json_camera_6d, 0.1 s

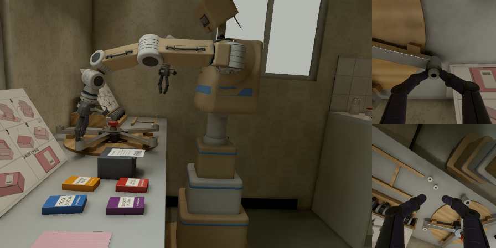R -148 -207 1575, -12 98 14, 56 19 -81, 30, tips 0 -23 146, 0 23 146. L -419 49 980, -31 93 19, 7 22 -97, 19, tips 0 18 146, 0 -18 146. Base. Camera 1125, 6 -98 -19
{"right": {"position": [-0.148, -0.207, 1.575], "rotation": [0.822, 0.020, 0.569, 0.556, 0.188, -0.810], "gripper": 0.030, "thumb": [0.000, -0.023, 0.146], "index": [0.000, 0.023, 0.146]}, "left": {"position": [-0.419, 0.049, 0.980], "rotation": [0.949, 0.284, 0.138, 0.074, 0.225, -0.972], "gripper": 0.019, "thumb": [0.000, 0.018, 0.146], "index": [0.000, -0.018, 0.146]}, "base": [0.000, 0.000, 0.000]}

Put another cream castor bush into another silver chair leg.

{"right": {"position": [-0.148, -0.207, 1.575], "rotation": [0.822, 0.019, 0.569, 0.556, 0.188, -0.810], "gripper": 0.030, "thumb": [0.000, -0.024, 0.146], "index": [0.000, 0.024, 0.146]}, "left": {"position": [-0.419, 0.052, 0.981], "rotation": [0.947, 0.291, 0.138, 0.074, 0.220, -0.973], "gripper": 0.018, "thumb": [0.000, 0.019, 0.146], "index": [0.000, -0.019, 0.146]}, "base": [0.000, 0.000, 0.000]}
